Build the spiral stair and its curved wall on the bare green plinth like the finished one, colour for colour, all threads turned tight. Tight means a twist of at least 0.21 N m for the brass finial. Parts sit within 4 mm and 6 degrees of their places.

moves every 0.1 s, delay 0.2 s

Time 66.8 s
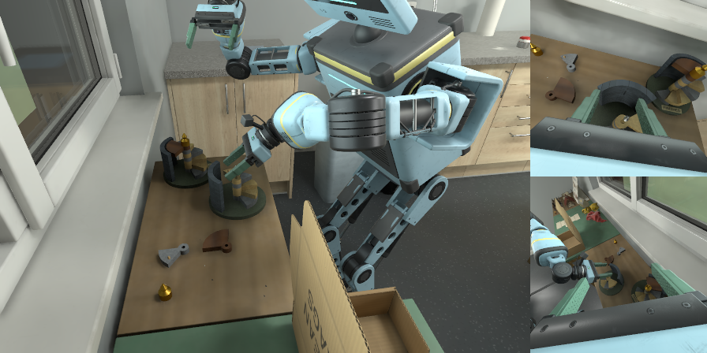C534 R463558495484557420402500520110e478593579 L471626440424563484479500598049e542563383

L478508452500486500500e505506493
L479517453500487500500e503510494
L479521455500488500500
L481525459500489500500
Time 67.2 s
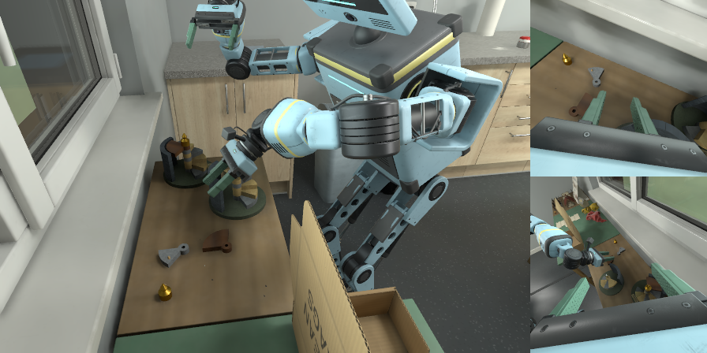C534 R463557495484557420402500520110e478593579 L462628418429564469460500592044e545565379

L484529469500491500500
L486531479500495500500
L490526489500498500500e494516505
L495517495e496508504
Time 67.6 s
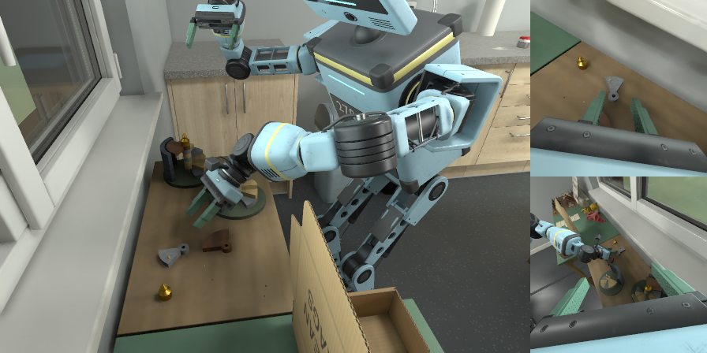C534 R463557495484557420402500520110e478593579 L454642403435564460448500585044e543574379

L498509499
L499504500
hold
hold
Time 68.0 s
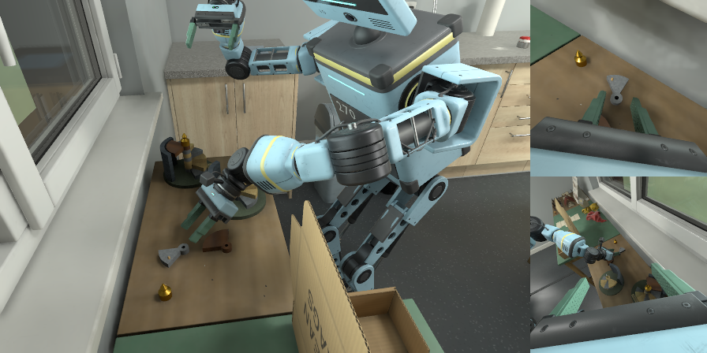C534 R463557495484557420402500520110e478593579 L453646403434564460448500585044e542576380

L497503499
L493507497499500500500
L490513494
L488516493499499501500
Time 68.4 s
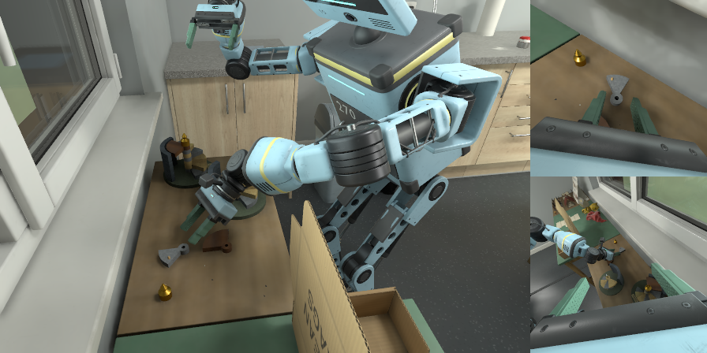C534 R463557495484557420402500520110e478593579 L451647402434564460448500585044e541578381

L491517495
L496515498
L499511499
L500508500
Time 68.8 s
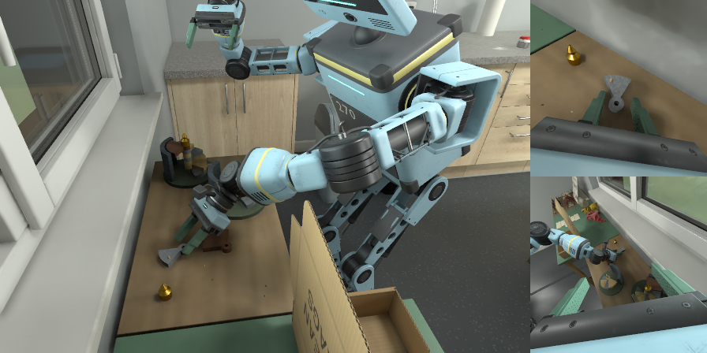C534 R463558495484557420402500520110e478593579 L448654400434563458447500585044e540583384

hold
hold
hold
L500503500500500499460
L500503500500500499460
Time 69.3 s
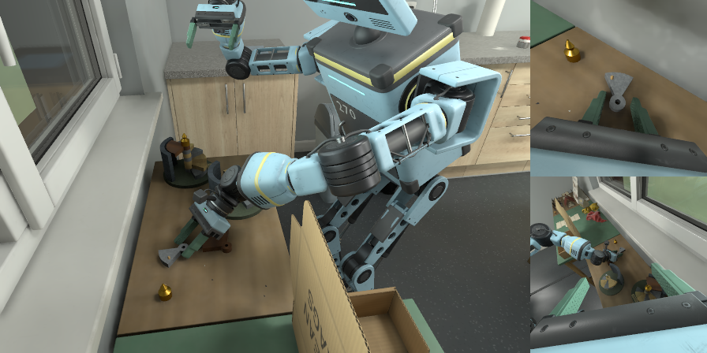C534 R463557495484557420402500520110e478593579 L448656400434562458447500585044e539584384

L500503499500500499460
L501502497500500500472
hold
hold
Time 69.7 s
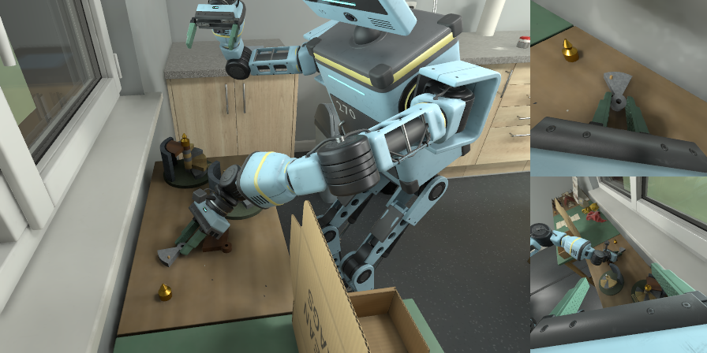C534 R463557496484557420402500520110e478593579 L448656400433562459447500585025e540585384

L500500499
L500496499e499493501
L501488500500501499500
L502480503500504500500
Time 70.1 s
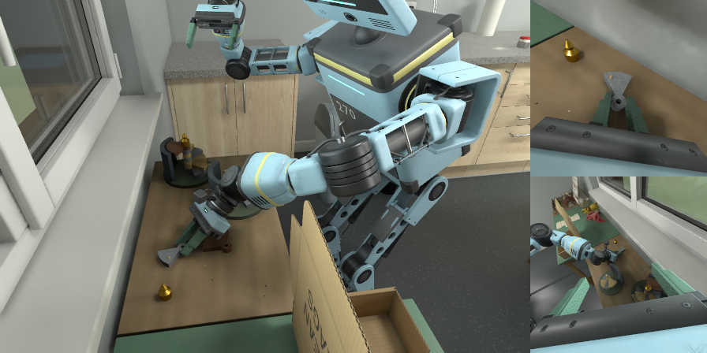C534 R463557495484557420402500520110e478593579 L448655400434563459447500585025e539584384

L505480507500507500500
L507481510500512500500
L508484514500516500500
L509485516500517500500e513486486
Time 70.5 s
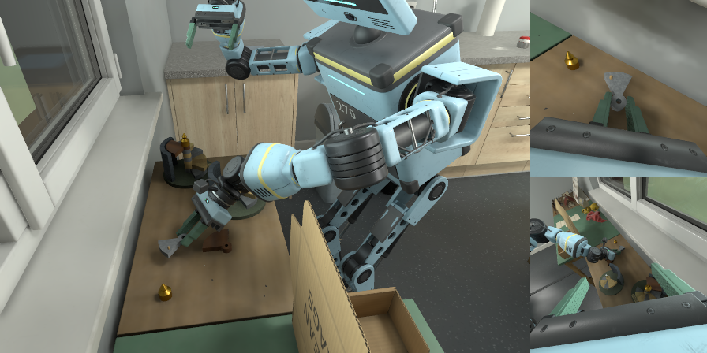C534 R463557495484557420402500520110e478593579 L450647403430563466457500590025e543577379

L510486517500518500500e513486487
L511487517500519500500e515484487
L511487516500519500500
L511487517500518500500
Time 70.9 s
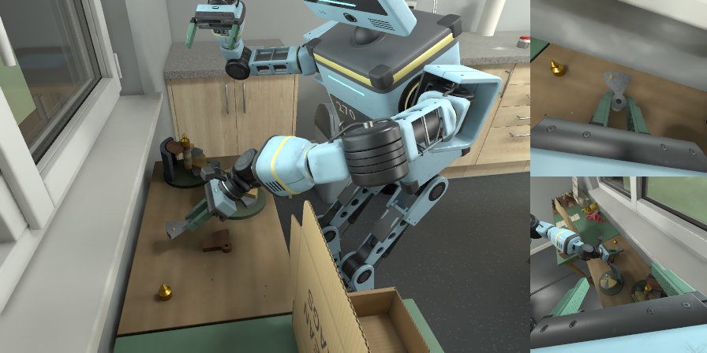C534 R463557495484557420402500520110e478593579 L454641410423563486483500599025e549571374

L512489517501518499500e516495487
L511486517500519500500e516498487
L512487517500519500500e514498489
L513487517500518500500e510490494
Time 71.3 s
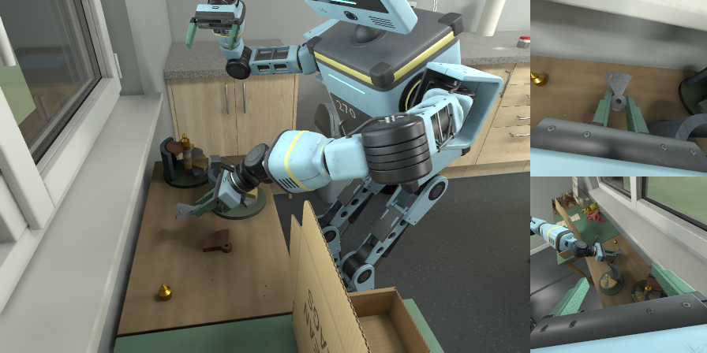C534 R463558495484557420402500520110e478593579 L459635418423563511515501599025e555568369

L512485517501518500500e507476500
L512486516500519500500e503467506
L513488517500519500500e500464511
L514489517500518499500
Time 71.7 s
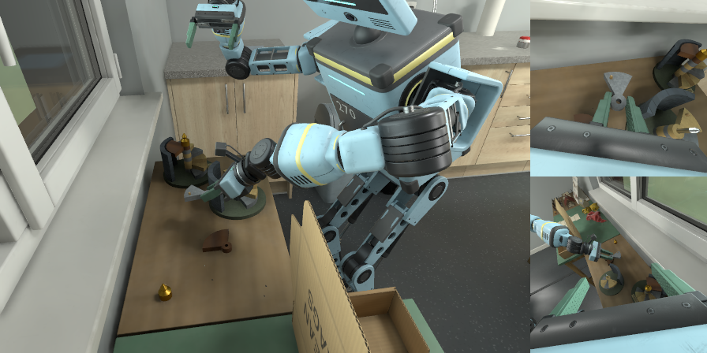C534 R463558495484557420402500520110e478592579 L465629426429563532542501591025e559559368

L513486516500518499500
L512488514500517500500
L510490511500513500500e497474519
L507494507500509499500e499488509
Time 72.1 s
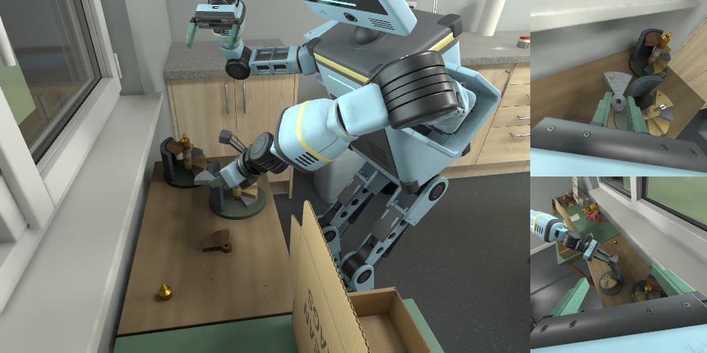C534 R463557495484557420402500520110e478593579 L470623432439563548562501579025e557541377

L504497504501505499500e500494504
L502499502501502500500
hold
L500499501
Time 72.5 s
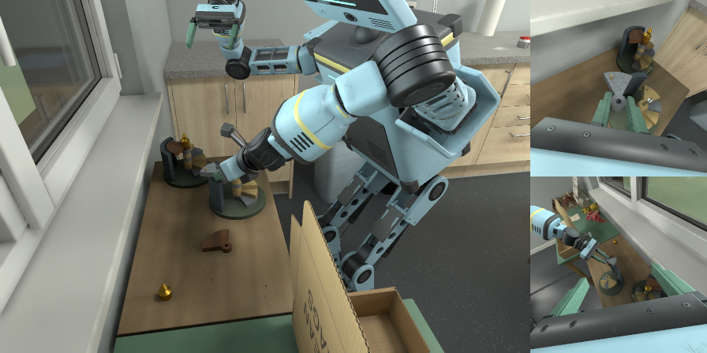C534 R463557495484557420402500520110e478593579 L472622434443563553569500573025e557538380

hold
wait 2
L502500506500501500500
L505500514500502500500
L509501523500502500500
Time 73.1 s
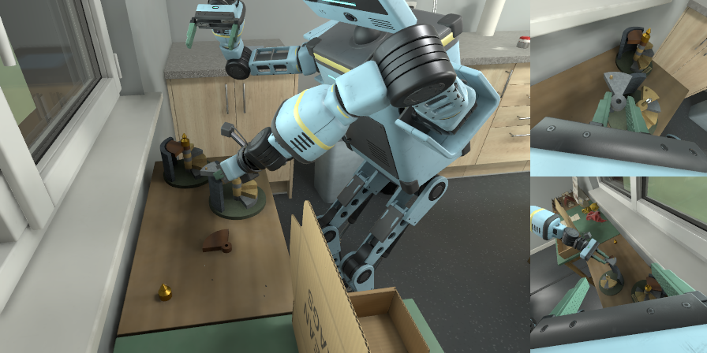C534 R463557495484557420402500520110e478593579 L472622434443563553569500573025e557538380

L512502529500502500500
L512502530500503500500
L510501527500503500500
L507504519
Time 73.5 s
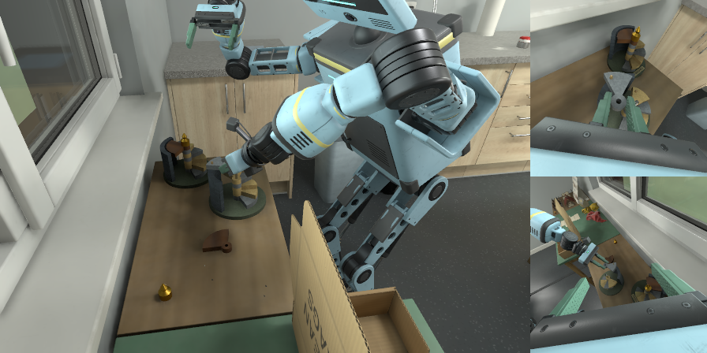C534 R463557495484557420402500520110e478593579 L476622445445563555571500570025e555540380

L504506511500501500500
L502509504
L501510501
L500516500
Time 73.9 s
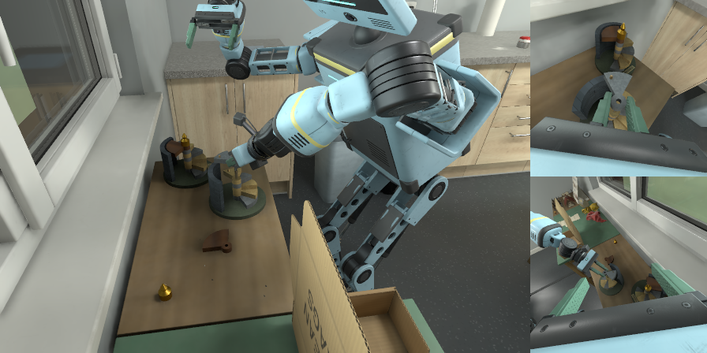C534 R463557495484557420402500520110e478593579 L478625453447563556573500569025e553545379

L500522500
L500521500
L500516500
L500510500
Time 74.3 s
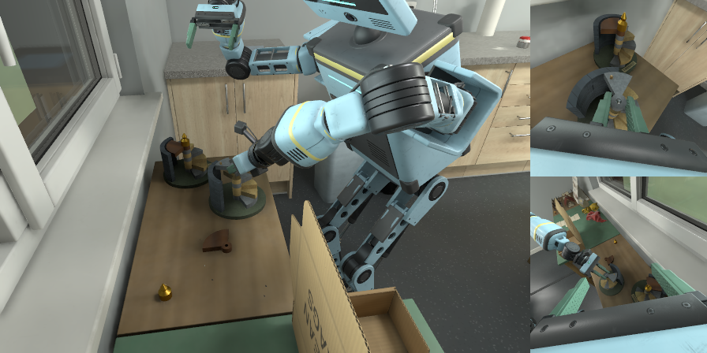C534 R463557495484557420402500520110e478593579 L479632452447563556573500569025e551554376

L500506500
hold
hold
hold
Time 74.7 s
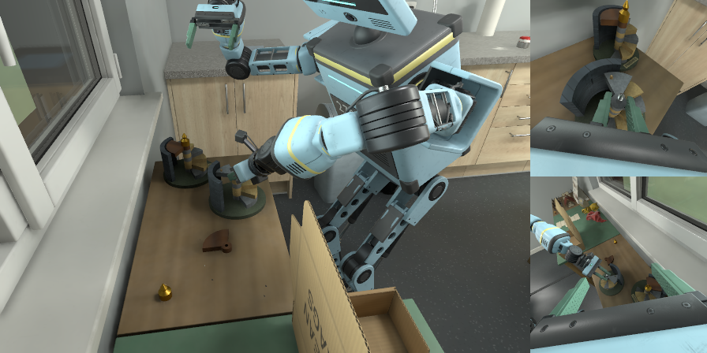C534 R463557495484557420402500520110e478593579 L478635452447563557573500569025e551558374

L500500500500500500500
hold
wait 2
L500500500500500500511
hold
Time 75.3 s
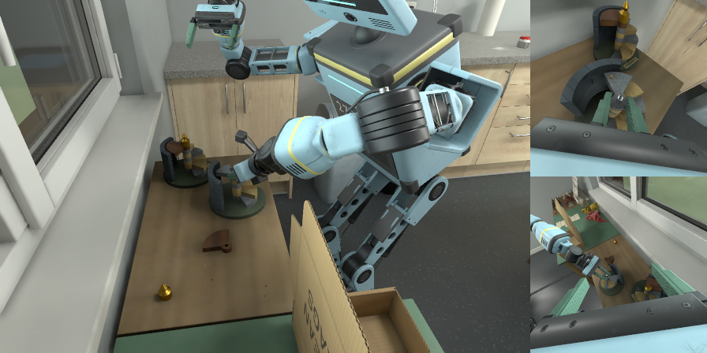C534 R463557495484557420402500520110e478593579 L478635452447563557573500569025e551558374

hold
hold
L501499499
L504497496
L508493491
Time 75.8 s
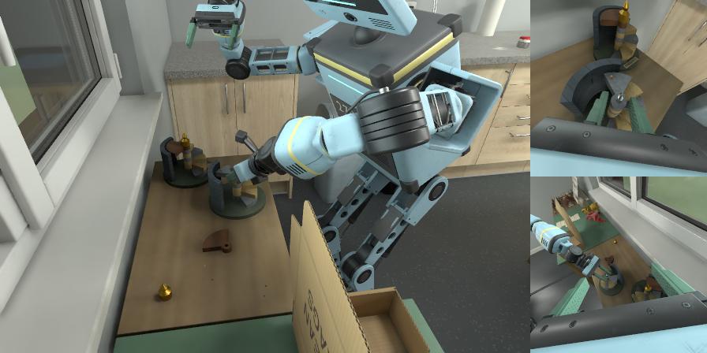C534 R463557495484557420402500520110e478593579 L479635452447563557573500569036e551558374

L514487485
L519483479
L524481473500499500500
L526484471500498500500
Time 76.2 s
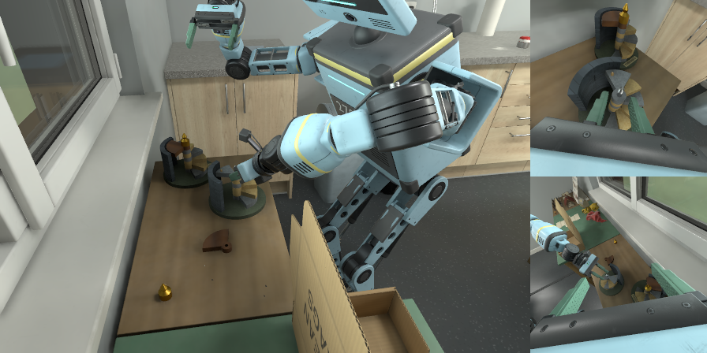C534 R463557495484557420402500520110e478593579 L484630446446563557573500569036e559552371

L522491475500498500500
L518496478501498500500
L516498479501497500500
L514499481500497500500
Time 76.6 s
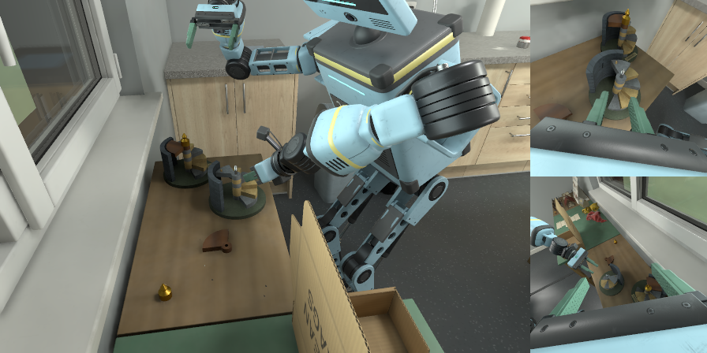C534 R463557495484557420402500520110e478593579 L494625435444562555571500571036e573546365

L511500486500498500500e519504491
L508500490e517508490
L508501490500499500500e517511490
L510501488500499500500e521511489
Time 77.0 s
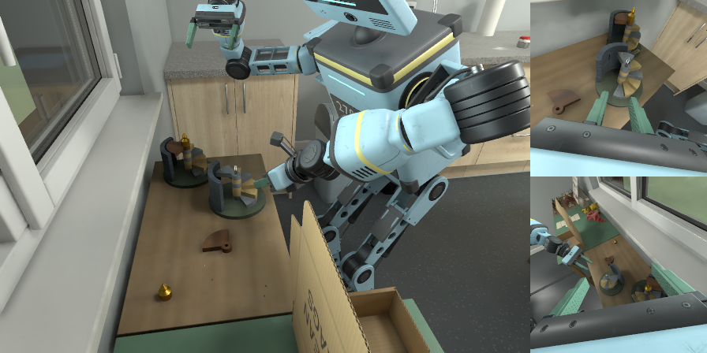C534 R463557495484557420402500520110e478593579 L499625429442562553568500573036e581546361

L509499489500499501500e519510491
L508500491500499501500e517511492
L507500491500499500500
L507501490500498500500
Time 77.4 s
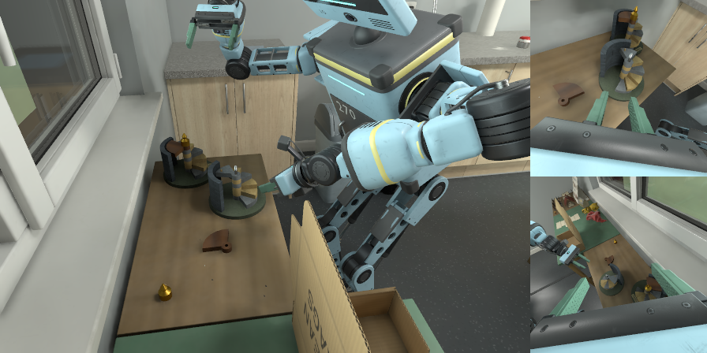C534 R463557495484557420402500520110e478593579 L503625424441561552567501574036e589551357

L512500484501497500500e527518492
L521500473501496501500
L528500464501495501500e569546489
L531500461501495501500e573553497
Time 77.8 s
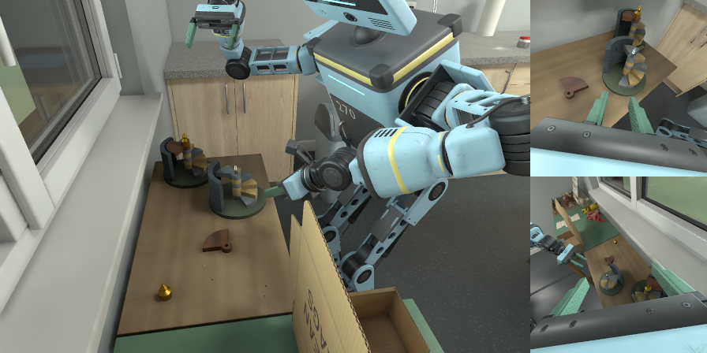C534 R462558496484557420402500520110e478593579 L507625418439561551564500577036e604560353

L531501460501494501500e570550508
L531501460501494501500e563542515
L529500462500495501500e552528518
L522500470500496501500e536514516
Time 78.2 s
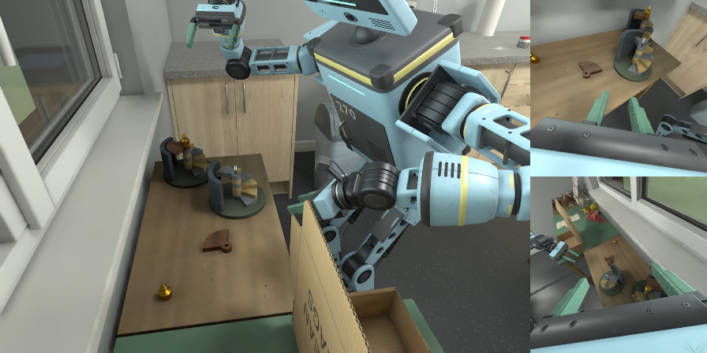C534 R463557495484557420402500520110e478593579 L521625401434559546557500582036e634581356

L514501480500497500500
L506500489500498500500
L503501495
hold
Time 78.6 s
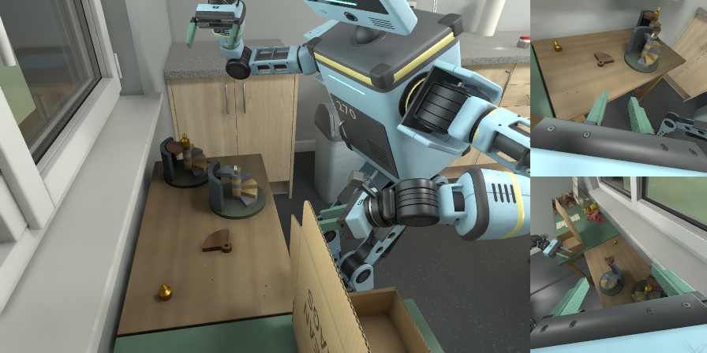C534 R463557495484557420402500520110e478593579 L530625389431558543553500585036e645586362

hold
hold
B500502502
B501507505
B501514510
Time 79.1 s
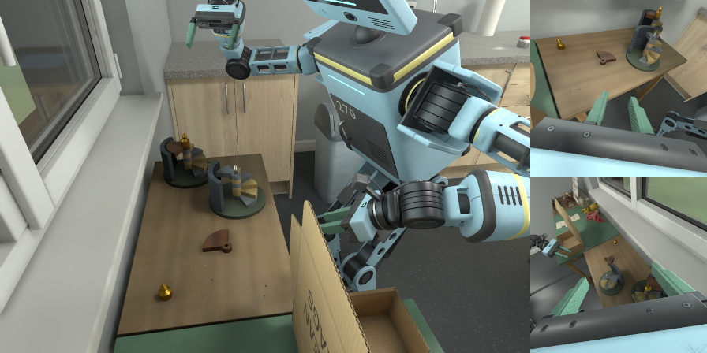C534 R463557495484557420402500520110e478593578 L531625389431558543552500585036e646586362

L500500498 B501521516
B501527520
B502531522
B502533524
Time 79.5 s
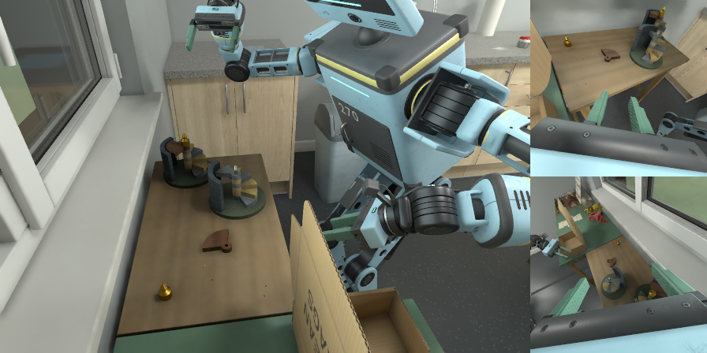C534 R466557481487557419401500515110e478593565 L539625378429558539548500587036e655586356

B502533525
B502532524
B502529521
B501524518
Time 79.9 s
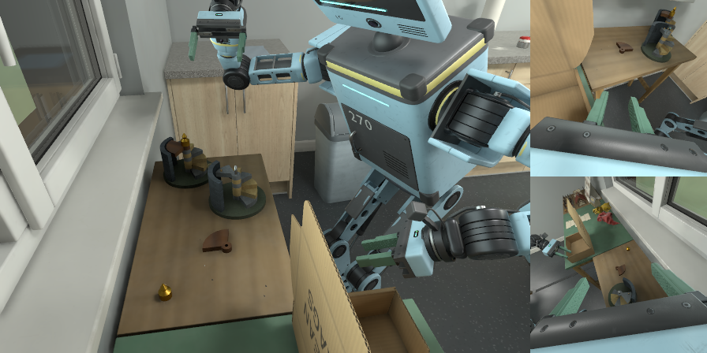C534 R472558461493557418400500509110e478593543 L551625362426558535543500590036e671586347

B501518514
B501512509
B500505504
hold
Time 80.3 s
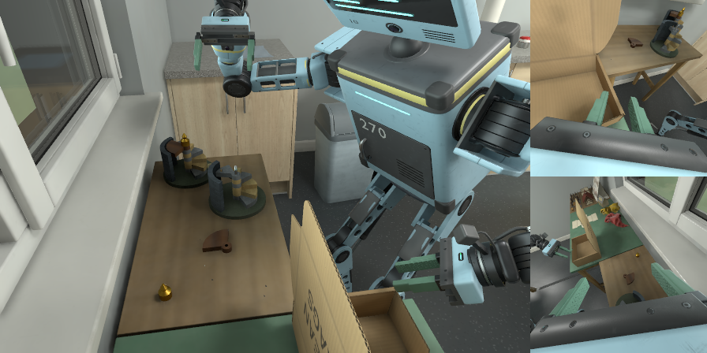C534 R478557444497557418400500504110e479593529 L562625350424558531538500593036e680586343

hold
hold
hold
hold
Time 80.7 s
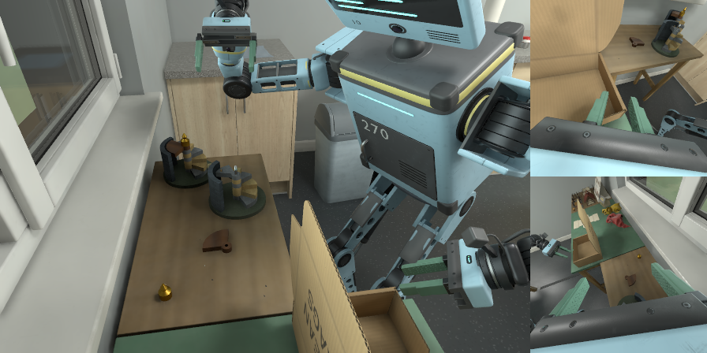C534 R478557445497557418400500504110e479593529 L562625351424558531538500593036e680586343

hold
hold
R499503499501502500460
R497508498501505500460
R494514496502510500460
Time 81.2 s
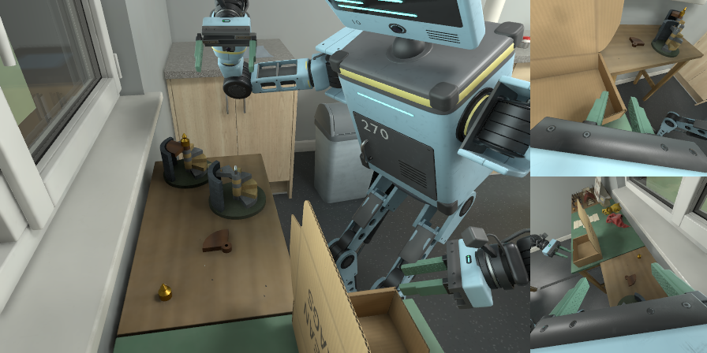C534 R478558444497557418400500504110e479593529 L563625351424558531538500593036e680586343

R492519495503514500500
R491522494504517499460
R491525493504518499460
R491525493504518499468
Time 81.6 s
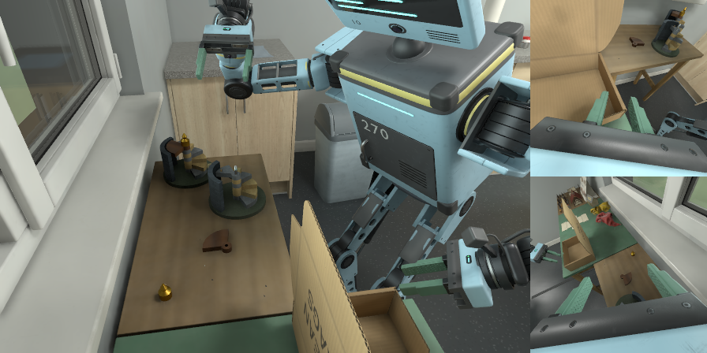C534 R475566442481561423403500524076e480594531 L563625351424558531538500593036e680586343

R491525494504518498500
R491525494504518498500
R491525494504518498500
R492525495504518498500
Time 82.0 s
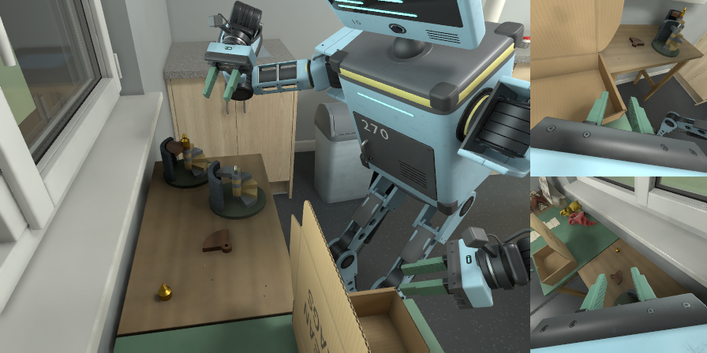C534 R471575439465565433412501547044e480596529 L563625351424558531538500593036e680586343

R492525495504518498500
R492524495503518498500e498498489
R492524495503518497500e497490493
R492524495503518497500e496486494
